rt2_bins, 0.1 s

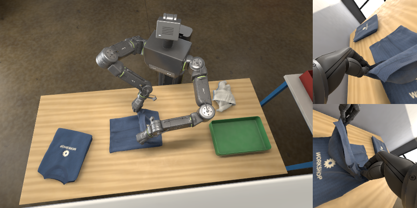R 414 -39 176, 0 1 -100, 94 -33 -1, 0, tips 12 38 103, 14 52 104, 3 50 104, -11 47 102, -23 48 92. L 587 71 176, 0 0 -100, -68 73 0, 0, tips 13 -36 103, 18 -43 106, 3 -43 105, -11 -38 103, -23 -40 92. Base. Camera 833 275 1320, -40 -18 -90, -42 91 1

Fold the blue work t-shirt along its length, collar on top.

0 128 128 128 128 128 128 253 128 128 128 128 128 128 128 128 128 128 128 128 128 128 128 128 128 128 128 128 128 255 128 128 128 127 129 127 128 129 128 128 128 128 128 128 128 136 114 128
